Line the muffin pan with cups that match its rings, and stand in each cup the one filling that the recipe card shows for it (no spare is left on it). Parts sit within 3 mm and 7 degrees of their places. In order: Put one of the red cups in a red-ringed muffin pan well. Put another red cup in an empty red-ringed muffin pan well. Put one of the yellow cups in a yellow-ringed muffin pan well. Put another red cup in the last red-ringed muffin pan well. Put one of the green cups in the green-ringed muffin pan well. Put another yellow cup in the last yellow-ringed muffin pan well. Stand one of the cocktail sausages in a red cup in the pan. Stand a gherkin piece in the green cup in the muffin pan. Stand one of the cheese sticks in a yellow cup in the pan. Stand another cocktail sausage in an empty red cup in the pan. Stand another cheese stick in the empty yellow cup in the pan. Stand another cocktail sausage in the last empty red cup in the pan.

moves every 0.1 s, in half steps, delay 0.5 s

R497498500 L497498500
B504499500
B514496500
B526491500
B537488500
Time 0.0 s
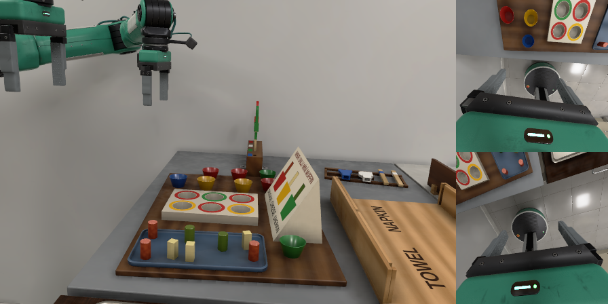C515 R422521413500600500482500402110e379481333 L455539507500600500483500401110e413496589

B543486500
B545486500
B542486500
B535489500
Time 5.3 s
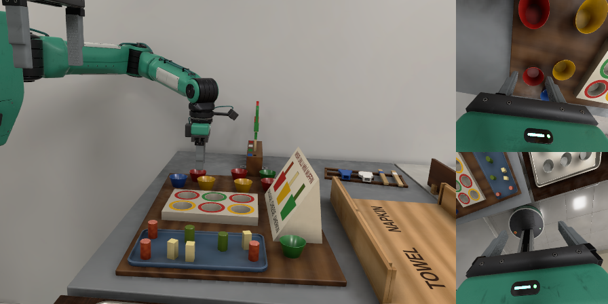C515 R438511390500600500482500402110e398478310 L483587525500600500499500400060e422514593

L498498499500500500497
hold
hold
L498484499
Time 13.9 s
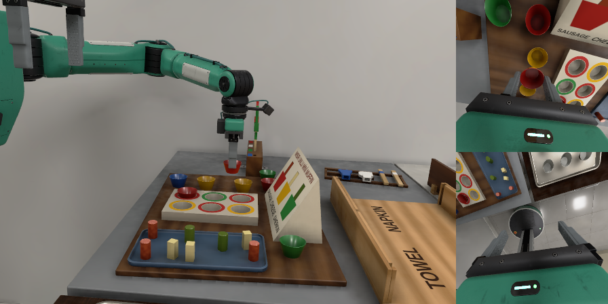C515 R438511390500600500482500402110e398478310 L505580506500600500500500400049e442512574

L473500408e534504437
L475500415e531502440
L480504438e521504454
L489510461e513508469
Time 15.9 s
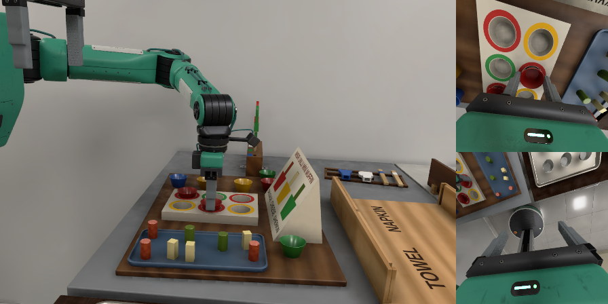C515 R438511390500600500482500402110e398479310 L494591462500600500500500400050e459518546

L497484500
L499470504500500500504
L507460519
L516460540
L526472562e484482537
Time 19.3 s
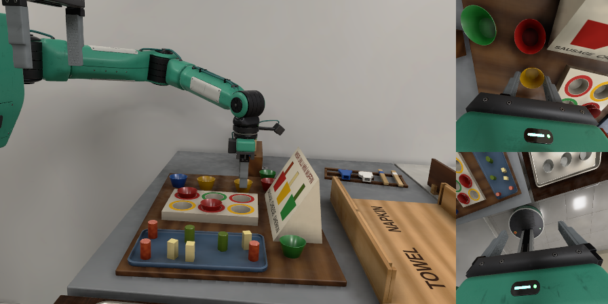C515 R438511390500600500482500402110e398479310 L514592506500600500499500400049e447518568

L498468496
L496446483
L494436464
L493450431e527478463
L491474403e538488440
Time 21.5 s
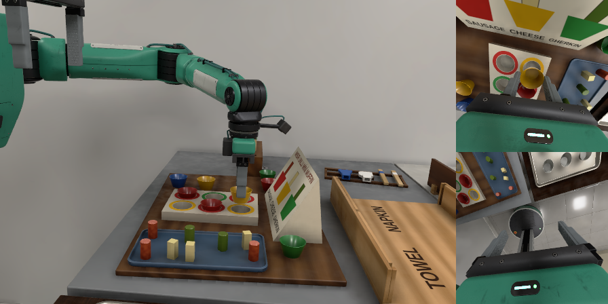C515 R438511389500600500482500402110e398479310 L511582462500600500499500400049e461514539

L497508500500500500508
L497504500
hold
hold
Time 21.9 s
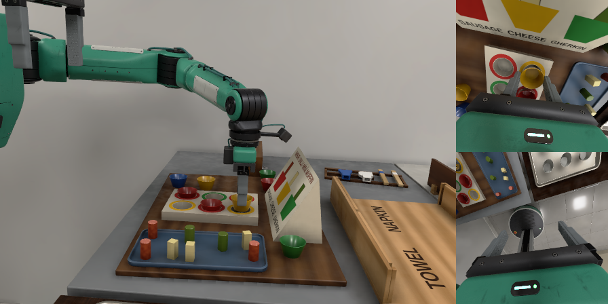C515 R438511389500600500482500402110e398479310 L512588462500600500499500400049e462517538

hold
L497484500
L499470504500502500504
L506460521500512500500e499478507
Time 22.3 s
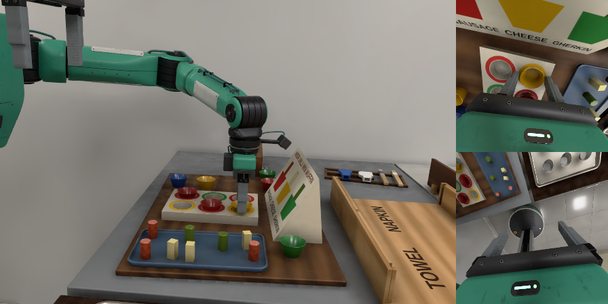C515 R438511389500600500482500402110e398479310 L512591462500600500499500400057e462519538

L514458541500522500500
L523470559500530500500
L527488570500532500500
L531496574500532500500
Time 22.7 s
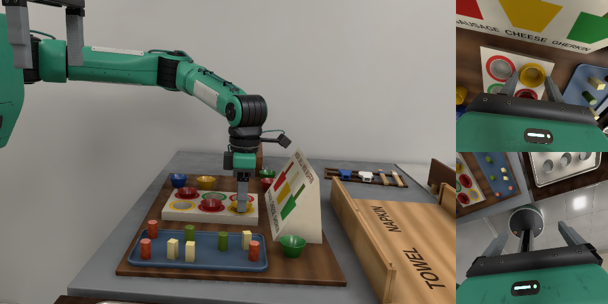C515 R438511389500600500482500402110e398479310 L512589462500600500499500400057e462519538

L531498574500534500500
Re503504503 L531498574498534499500e488498526
L530498576500532497500
L528498574501534498500
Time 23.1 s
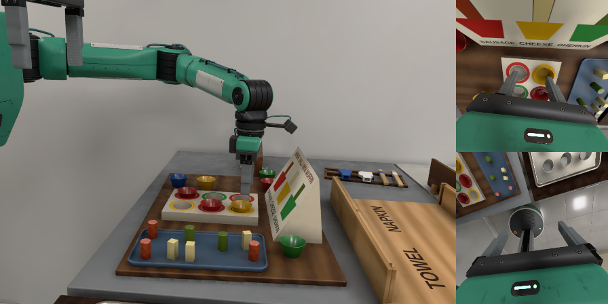C515 R438511389500600500482500402110e398479310 L516582472500600500481500402061e460515543

L530498573500534500500
L530500573500532500500
L528500569501532498500
L521506555501524498500e500500503
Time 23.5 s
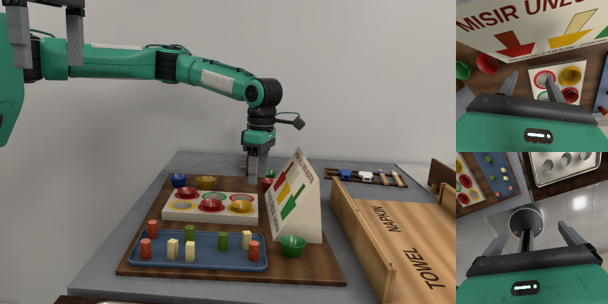C515 R438511390500600500482500402110e398479310 L523582488500600499457499410061e457515551

L514510536500514500500
L507508516500506500500
L500504506
L497502500
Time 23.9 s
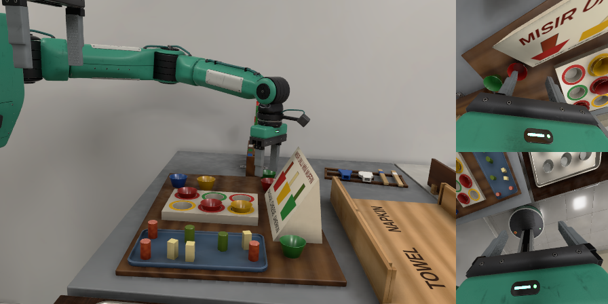C515 R438511390500600500482500402110e398479310 L530582504500600500436500423061e454516556

hold
hold
hold
Re504494498 L497516497e505502491
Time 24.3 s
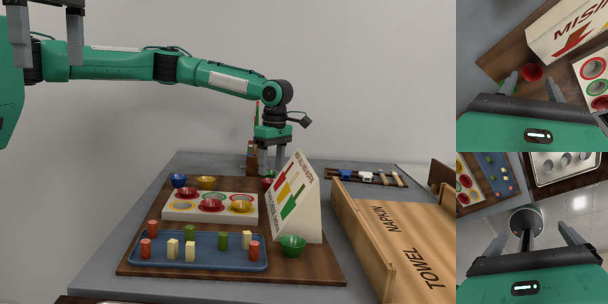C515 R438511390500600500482500402110e397479310 L533585511500600500429500430061e454516557

L497532495500500500497
L498534496
L497526500501500498497
L497510500
L497500500498500499497
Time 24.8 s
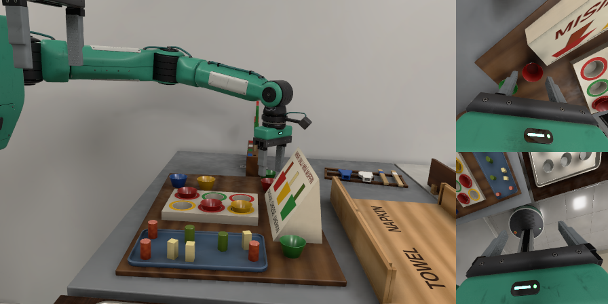C515 R438511390500600500482500402110e398479310 L533585511500600500429500429061e454516557

hold
L497498500500500500497
hold
L498496499
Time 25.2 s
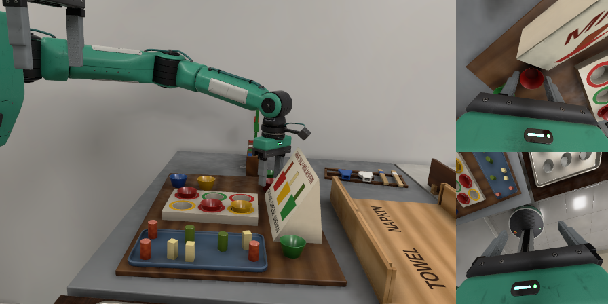C515 R438511390500600500482500402110e398479310 L533592510500600501429500430055e454518556

L498484499
L497468497
L491450489500496500500
L480440477500492500500
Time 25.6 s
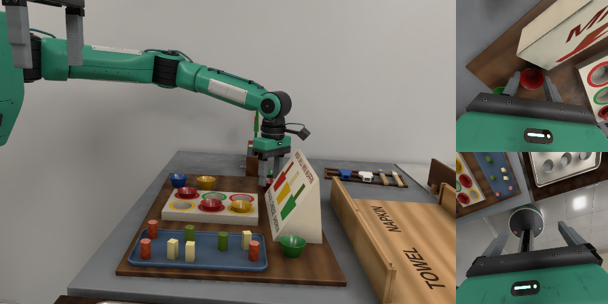C515 R438511390500600500482500402110e398478310 L533592510500600500429500430050e454519556

L467452453500490500500e504474495
L454470431500490500500
L447486420502490501500
L446496419502488501500
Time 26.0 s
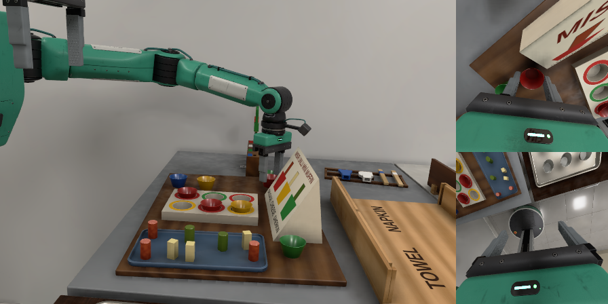C515 R438511390500600500482500402110e398478310 L533588510500600500429500429050e454517557

L447500420500488500500
L449502427500490500500e514500475
L460506445500494500500e511498478
L476508466499496502500
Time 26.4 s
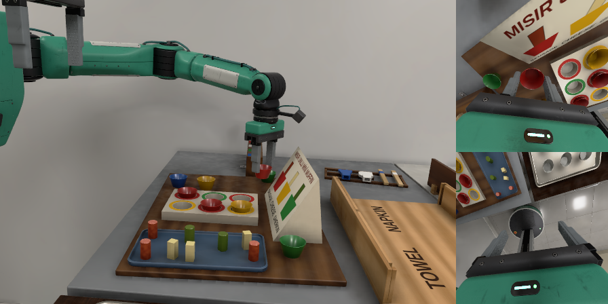C515 R438511390500600500482500402110e398478310 L525579498500600500435500424050e454512557

L487510484
L495508496
hold
hold
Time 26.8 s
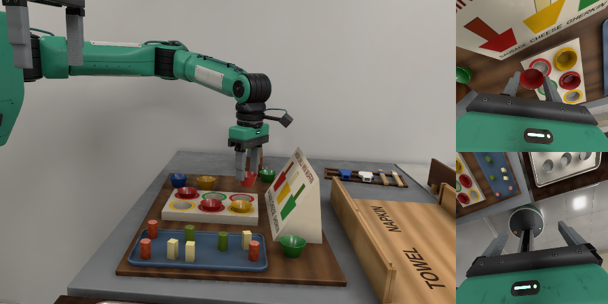C515 R438511390500600500482500402110e398478310 L514580482500600501441501419050e456512553

hold
L497516500
L500534500
L500538500
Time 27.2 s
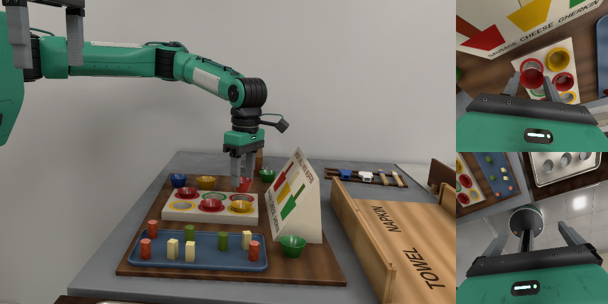C515 R438511390500600500482500402110e398478310 L512582479500600500442500418050e457513551

L498530499498500499500
L497518500
L499508502501500498507
hold
L497500500
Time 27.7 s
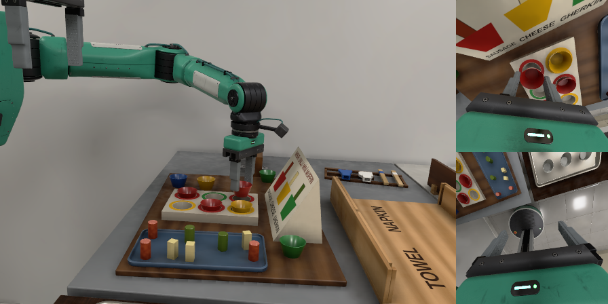C515 R438511390500600500482500402110e398478310 L513586479500600500442500418050e457515551

hold
hold
hold
L497484500
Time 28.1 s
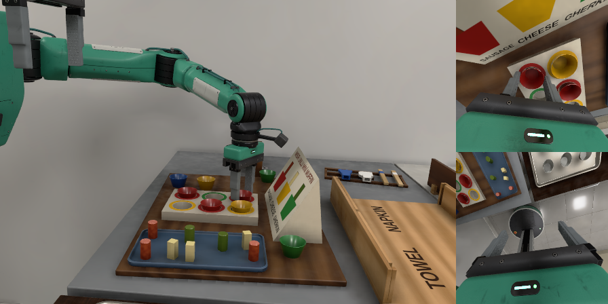C515 R438511390500600500482500402110e398478310 L513591479500600500442500418057e457517550

L499470504500500500503
L509460523e495478512
L516458548e490476523
L527470573e485486532
L534486590
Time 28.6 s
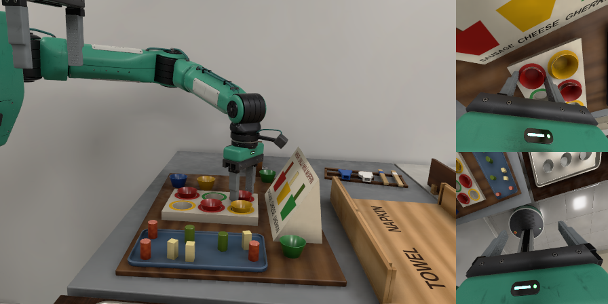C515 R438511390500600500482500402110e398478310 L513591479500600501442501418057e457518550

L537498595
L537500598
L537498598498500499500e488502524
L537498595e491498516
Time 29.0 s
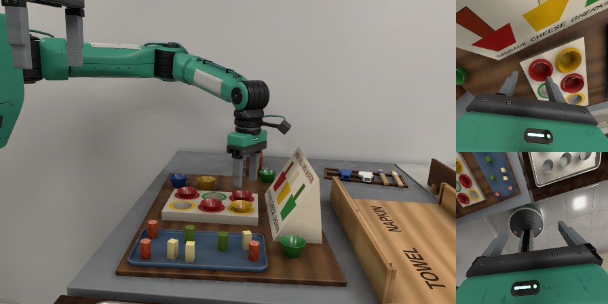C515 R438511389500600500482500402110e398479310 L515583486500600500442501419060e456513554

L537498592
L532502586
L523506565
L516508540
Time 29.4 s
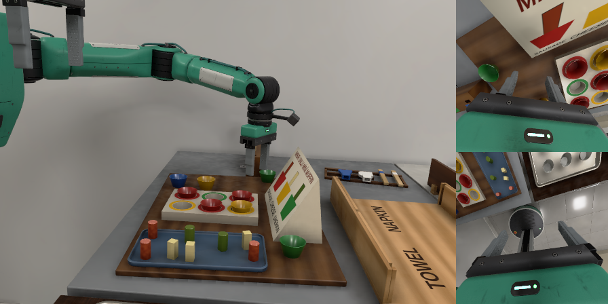C515 R438511390500600500482500402110e398479310 L524583507500600500442500418060e451514562

L507508519
L500506506
L497504497
L497500497
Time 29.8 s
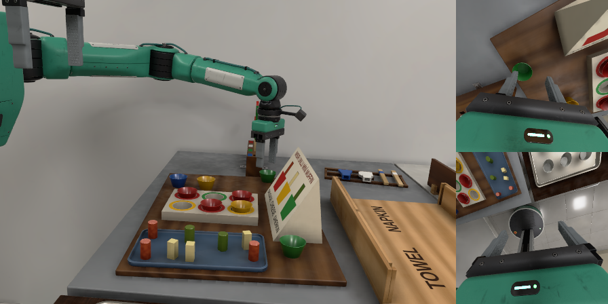C515 R438511390500600500482500402110e398479310 L532583526500600499442500418060e449514566

hold
hold
hold
hold
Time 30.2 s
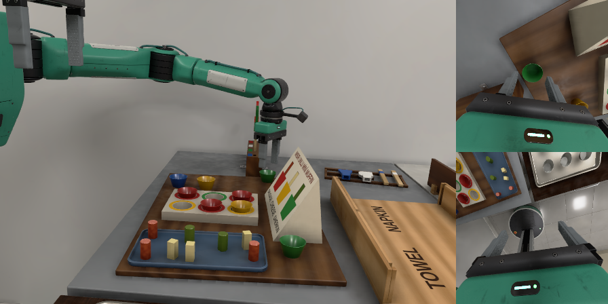C515 R438511390500600500482500402110e398479310 L534585530500600500442500418060e449515566

hold
L497496497
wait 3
L497514500
L497530500500500500497
L498532499
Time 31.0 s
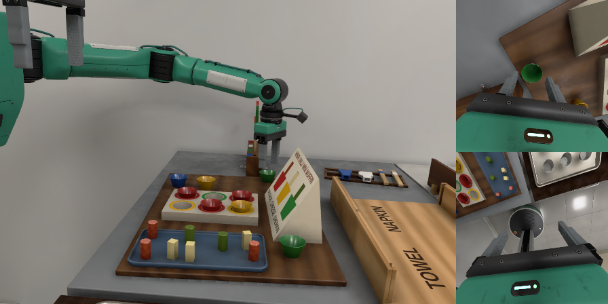C515 R438511390500600500482500402110e398479310 L533585530500600500442500418060e449516566

L498524499500500500497
L497512500
L497502500500498500497
hold
L497496500500500500497
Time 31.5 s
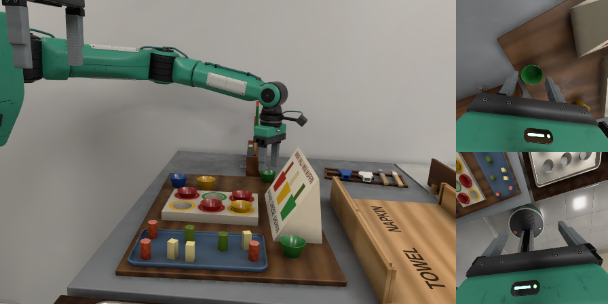C515 R438511390500600500482500402110e398479310 L533588530500600500442500418057e449517566

hold
L498494499
L498484499
L495470496e503482497
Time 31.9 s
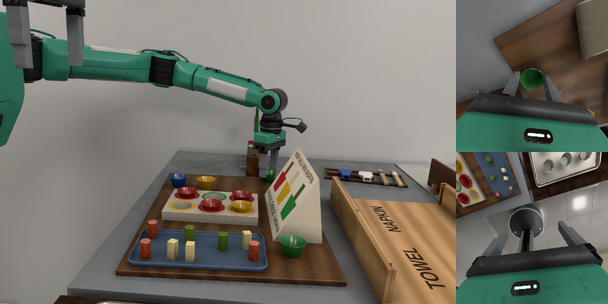C515 R438511390500600500482500402110e398479310 L533592530500600500442500418051e449519565

L489450488
L478436473
L459450449
L445472429
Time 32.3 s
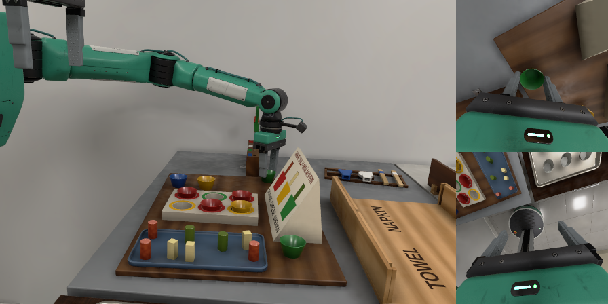C515 R438511390500600500482500402110e398479310 L533592530500600500442500418050e449519565

L439488421
L437496417502500501500e505494494
L437498417e506490487
L437498417
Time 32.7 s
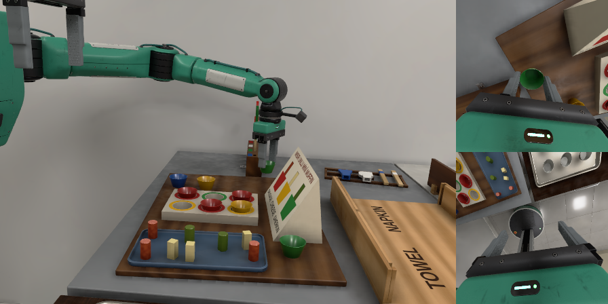C515 R438511390500600500482500402110e398478310 L531583527500600500443500418050e448514567

L436498418
L436498418
L437498420
L443500425e518496470
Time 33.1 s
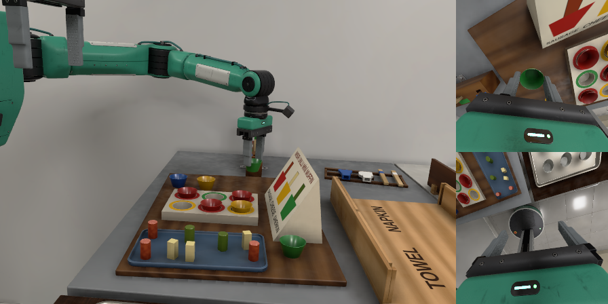C515 R438511390500600500482500402110e398478310 L519579511500600500443500418050e447512568

L456504444
L472508462
L485512484
L494508495
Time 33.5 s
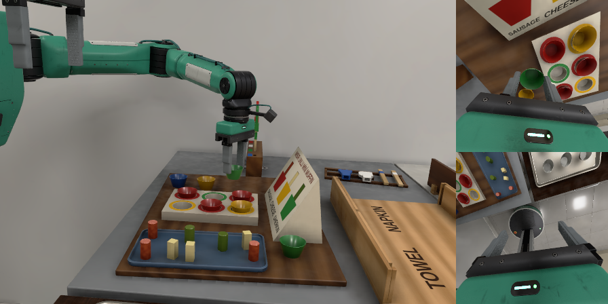C515 R438511390500600500482500402110e398478310 L506579493500600500443500418050e449512565

L499504502
L499500502
hold
hold
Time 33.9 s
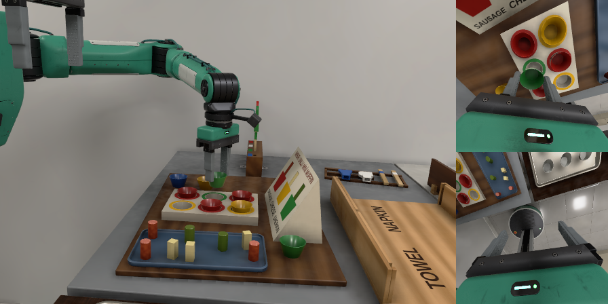C515 R438511389500600500482500402110e398478310 L496581480500600500443500418050e452511560

L499516502
L497534503
L497538500
L497530500
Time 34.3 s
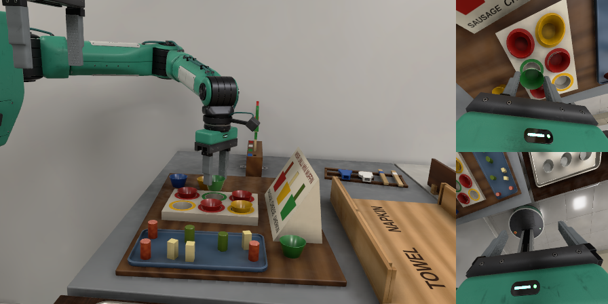C515 R438511390500600500482500402110e398478310 L496582479500600500443500418050e453512560

L497518500
L497508500500500497507
hold
L497500500500500500500
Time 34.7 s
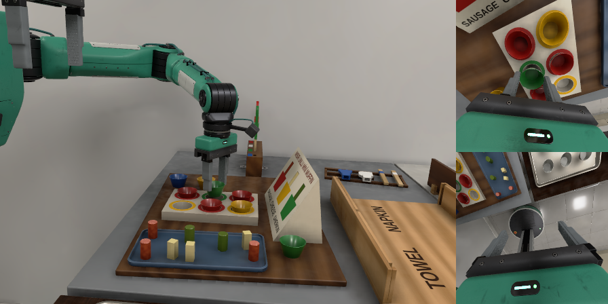C515 R438511390500600500482500402110e398478310 L496587480500600500442500418050e453514560

hold
hold
hold
hold
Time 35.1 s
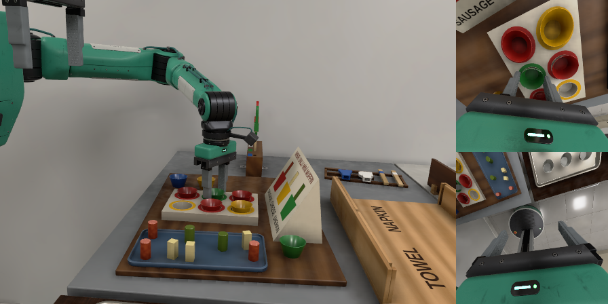C515 R438511390500600500482500402110e398478310 L496591480501600500442500418050e453517559

hold
L499484502
L497470503500498500504
L494462516500488500500
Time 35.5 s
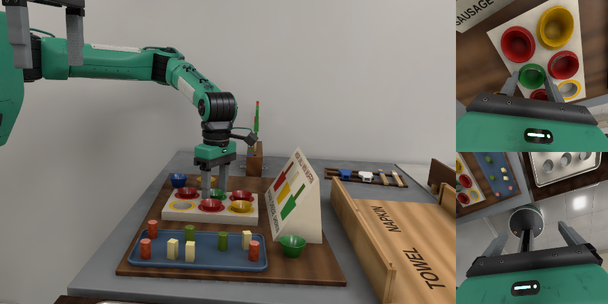C515 R438511390500600500482500402110e398478310 L496591480500600500442500418057e453517559

L490460533500476500500e485478527
L485472551500470500500e476482540
L482486561500468500500e468492546
L482494567500468500500
L484496565500468500500
